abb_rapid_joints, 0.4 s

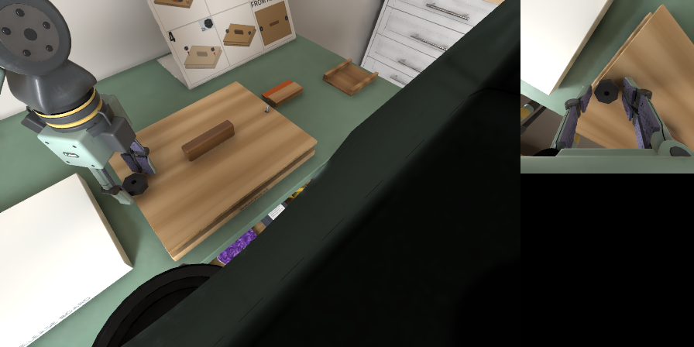R joints -70 112 61 132 54 95 -109, 518 -28 75, 0 0 -100, 63 -78 0, 51. Torso joints 581. Base. Head -41 56. Camera 210 -47 419, 42 -37 -83, -66 -75 0
MoveAbsJ [-69.8,111.8,60.7,132.1,54.2,95.0,-108.8], vmax, fine, tool0;
g_MoveTo 50.9;
Set_torso [580.9];
Set_base [0.0,0.0,0.0];
Set_head [-41.1,55.7];

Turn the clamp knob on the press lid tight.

MoveAbsJ [-65.5,105.0,58.4,132.2,57.0,101.6,-84.0], vmax, fine, tool0;
g_MoveTo 28.4;
Set_base [-0.1,-0.2,0.0];
